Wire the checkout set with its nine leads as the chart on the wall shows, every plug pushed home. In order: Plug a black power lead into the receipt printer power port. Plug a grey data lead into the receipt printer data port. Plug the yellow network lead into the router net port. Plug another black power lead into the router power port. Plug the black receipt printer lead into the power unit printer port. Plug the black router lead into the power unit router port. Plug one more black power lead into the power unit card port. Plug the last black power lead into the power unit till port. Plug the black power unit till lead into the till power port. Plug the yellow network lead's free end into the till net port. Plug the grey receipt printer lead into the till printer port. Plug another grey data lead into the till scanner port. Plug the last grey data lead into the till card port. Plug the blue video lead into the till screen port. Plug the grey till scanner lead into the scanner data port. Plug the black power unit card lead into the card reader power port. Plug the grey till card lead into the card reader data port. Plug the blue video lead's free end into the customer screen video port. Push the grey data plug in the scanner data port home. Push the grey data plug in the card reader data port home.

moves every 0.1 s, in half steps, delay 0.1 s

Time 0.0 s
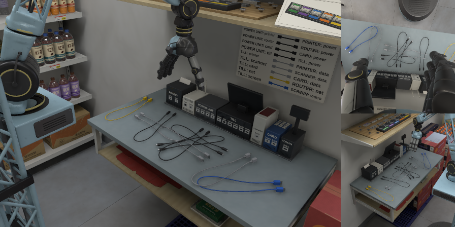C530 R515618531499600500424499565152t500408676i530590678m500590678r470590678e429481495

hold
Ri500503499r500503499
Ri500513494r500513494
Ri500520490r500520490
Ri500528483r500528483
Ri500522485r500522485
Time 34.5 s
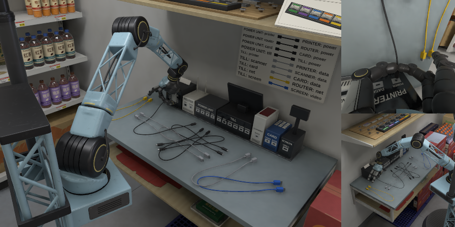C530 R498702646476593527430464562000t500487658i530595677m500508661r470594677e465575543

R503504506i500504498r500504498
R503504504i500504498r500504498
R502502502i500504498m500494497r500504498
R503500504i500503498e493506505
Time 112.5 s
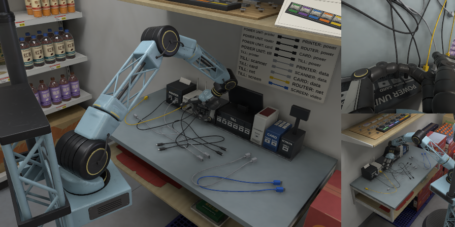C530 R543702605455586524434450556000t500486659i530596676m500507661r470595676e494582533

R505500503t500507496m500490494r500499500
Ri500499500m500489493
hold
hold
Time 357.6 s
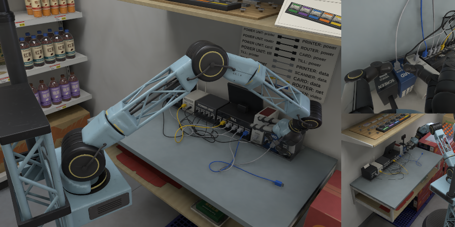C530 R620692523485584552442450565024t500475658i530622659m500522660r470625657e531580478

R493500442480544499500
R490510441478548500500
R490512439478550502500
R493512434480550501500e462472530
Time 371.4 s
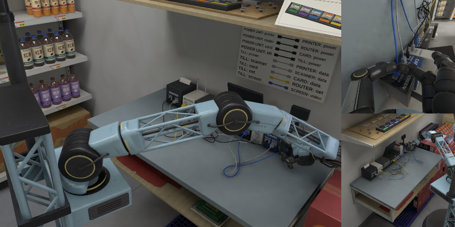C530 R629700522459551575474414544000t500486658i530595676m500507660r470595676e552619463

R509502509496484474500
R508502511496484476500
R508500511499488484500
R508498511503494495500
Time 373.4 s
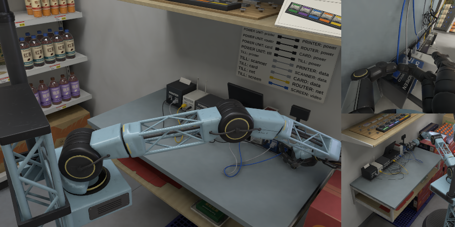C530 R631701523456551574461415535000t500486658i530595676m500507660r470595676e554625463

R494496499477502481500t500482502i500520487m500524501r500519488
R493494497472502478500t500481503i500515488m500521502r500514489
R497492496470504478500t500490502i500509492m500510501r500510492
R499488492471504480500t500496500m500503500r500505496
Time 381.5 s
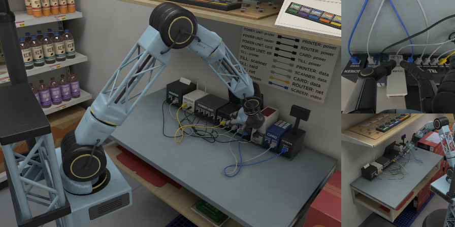C530 R600690542525588540425491565008t500483676i530626655m500514678r470626655e504553477

R504510501
hold
hold
R501508504
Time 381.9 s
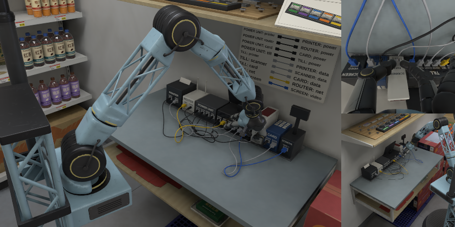C530 R601692543524588541424491565008t500483676i530626655m500514678r470626655e506555477

R503520508
R506530511
R508534515
R508528513
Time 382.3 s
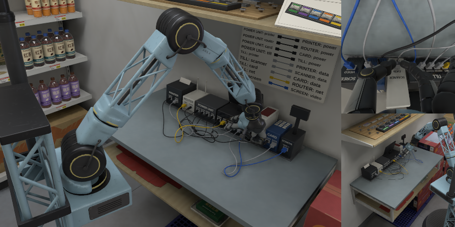C530 R602697544524588541425491565008t500483676i530626655m500514678r470626655e509557477

R508516511
R503506506
hold
R500500500t500500501
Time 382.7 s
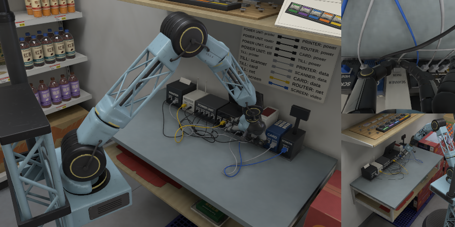C530 R603700546524588541425491565008t500483676i530626655m500514678r470626655e512560479

hold
hold
R505500505t500499501
R508500509t500499500
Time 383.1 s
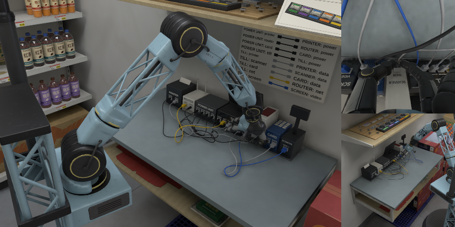C530 R603700546524588541425491565008t500483676i530626655m500514678r470626655e512560479

R510500511
R508498513t500500499
hold
R506500513t500502498
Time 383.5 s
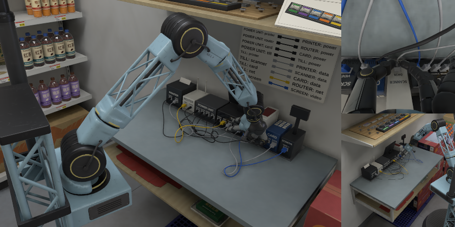C530 R605700547524588541425491565009t500482676i530626655m500514678r470626655e512561480

R506500513t500504499
R506500513t500505499m500500501
R506500513502498498500t500505500
R506500515t500506501
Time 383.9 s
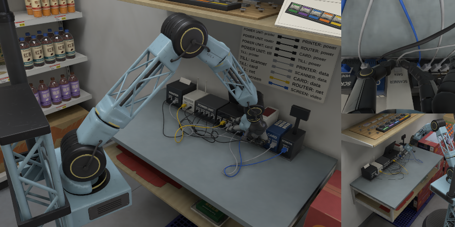C530 R605700547524588540425491565009t500483675i530626655m500516679r470626655e513561480

hold
hold
hold
hold
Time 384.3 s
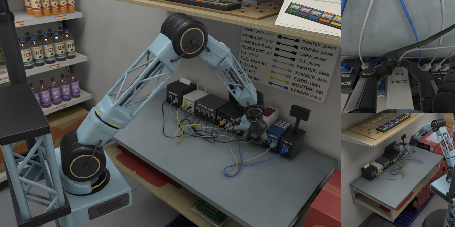C530 R605700547525588541425491565009t500486676i530626655m500518680r470626655e513561480

hold
hold
R500500514
R496500513
R493500509
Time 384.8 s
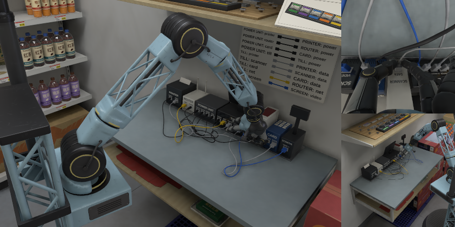C530 R605700547525588541425491565008t500487676i530626655m500518680r470626655e513561480

R491500506t500495499m500495497
R490498502t500493497
R489492498t500493496m500499499
R491488493500498500500t500496496m500501501
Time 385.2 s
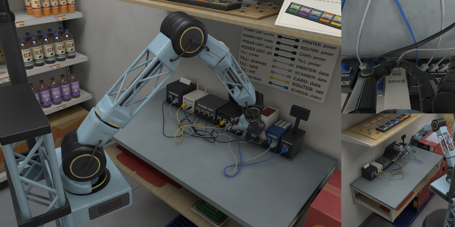C530 R603700547525588541424491565008t500481676i530626655m500513677r470626655e512560479

Rt500501500m500502501
R500498498t500504502
hold
hold
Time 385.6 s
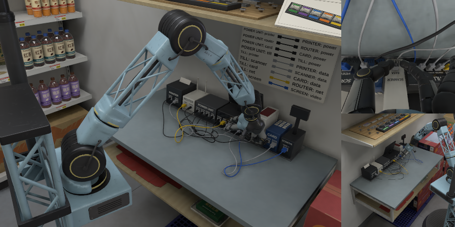C530 R602698546525588541424491564011t500480674i530626655m500514678r470626655e511559477

R497496496t500502501
R496492490
R494490489
R494488489500502502500
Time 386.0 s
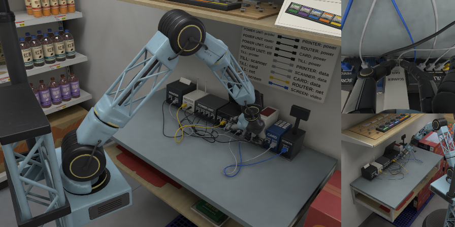C530 R602697545525588541424491564008t500483676i530626655m500514678r470626655e510558477

R492482489
R490474489500500500500
R493480493
hold
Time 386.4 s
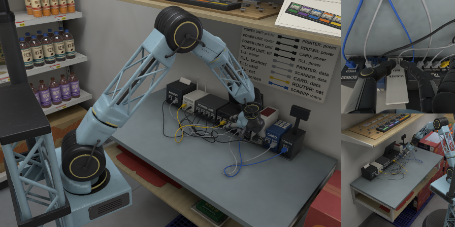C530 R600694543525588541424491565008t500483676i530626655m500514678r470626655e507555475

hold
hold
hold
R519498481502500502500
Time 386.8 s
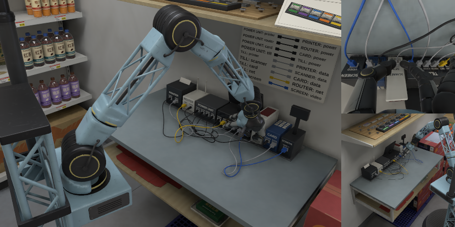C530 R600693543525588541424491565008t500483676i530626655m500514678r470626655e506555475

R542496461505498505500
R563496437505498507500
R572500430507496507500e546530458
R561504440505498505500e541530467
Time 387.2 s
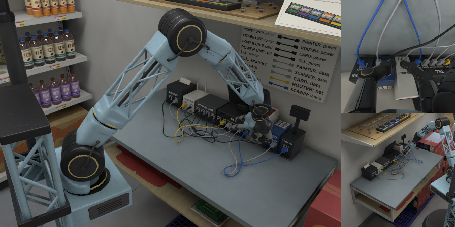C530 R607692535522587543424487564008t500483676i530626655m500514678r470627655e511557469

R547508454503500504500e531524477
R523504478
hold
R500500500
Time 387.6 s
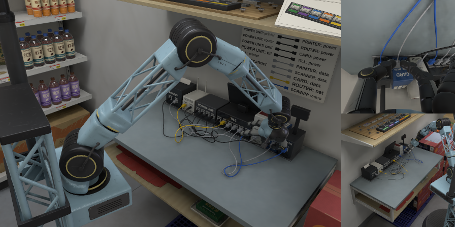C530 R617693525518587546424483563008t500483676i530626655m500514678r470627655e518562464

hold
hold
R501508506
R504516514
R509526519
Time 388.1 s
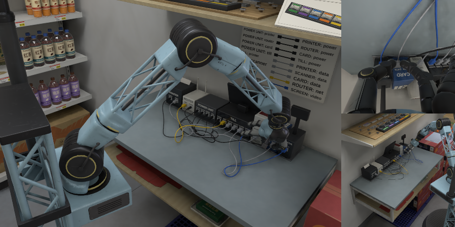C530 R617693526519587546424483563008t500483676i530626655m500514678r470627655e518563464

R509530521500498498500
R509526519
R508516513
R505506505
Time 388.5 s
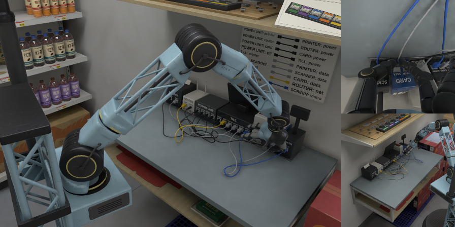C530 R619699530519587546423484562008t500483676i530626655m500514678r470627655e522567466

hold
hold
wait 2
R500500502
R503500506
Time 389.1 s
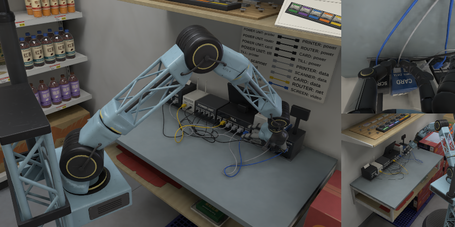C530 R620700530519587546423484562008t500483676i530626655m500514678r470627655e523568467

R508500509
R512500512
R512498512
Rt500501499m500497499
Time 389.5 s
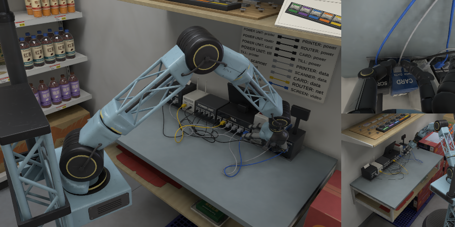C530 R621700531518587546423484562011t500483676i530626655m500517678r470627655e524569468

R508498509t500502499m500494499
R510500511m500491499
Rm500489498
Rt500503499
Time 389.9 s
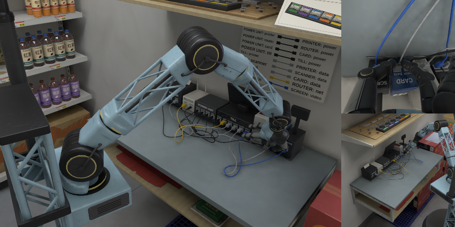C530 R621700532518587546423484562011t500483676i530626655m500517679r470627655e524569468

hold
hold
R503500504502504500500
R498500498
R495500495502504498500
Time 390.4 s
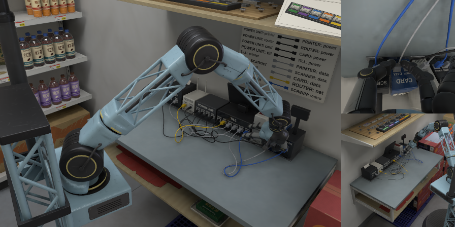C530 R621700532518587546424483562010t500482676i530626655m500516679r470627655e524569468

R495500493t500502500m500499499
R492496491t500503500
R491490493m500503499
R489482492t500501500
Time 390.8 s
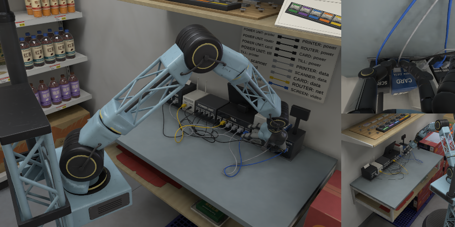C530 R620700530520586546424484563006t500484676i530626655m500513678r470627655e523567466

R488474490t500499500m500501500
R490476489
hold
R500498498
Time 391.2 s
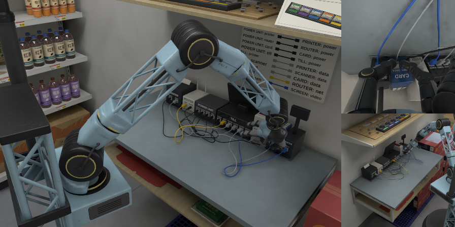C530 R617695528520586546424484563008t500484676i530626655m500515678r470627655e519564464

R500500500
R498496498
R495492495
R495490493500498502500
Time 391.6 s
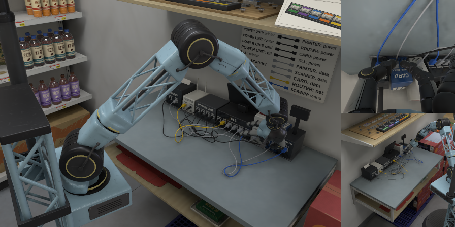C530 R617695528520586546424484563008t500483676i530626655m500515678r470627655e519563464

R495488493
R497492496
hold
hold
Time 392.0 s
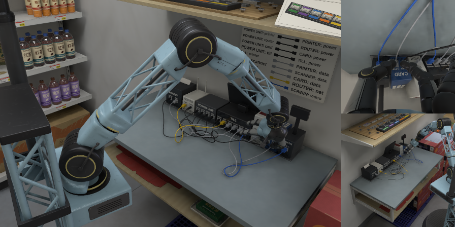C530 R616693527519586547424483563008t500483676i530626655m500515678r470627655e518562463

hold
R495484493498500500500t500493500i500499502m500508501r500498502
R488464490496500501500t500472493m500527494
R476442500490502500500t500477488m500523489
R466430518484506501500t500486484m500512484
